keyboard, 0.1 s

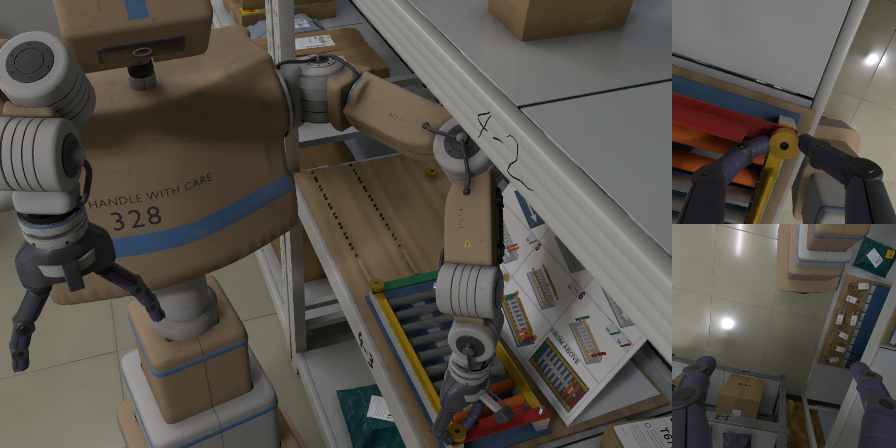R -266 593 527, 0 100 0, 88 0 48, 126, tips 0 -74 146, 0 74 147. L 194 977 669, 0 100 0, -78 0 -62, 23, tips 0 20 146, 0 -20 146. Base. Camera 1046, 0 64 77, 100 0 0

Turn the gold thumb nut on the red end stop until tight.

L> q2 x15 thumb 0 5 2 index 0 -6 3
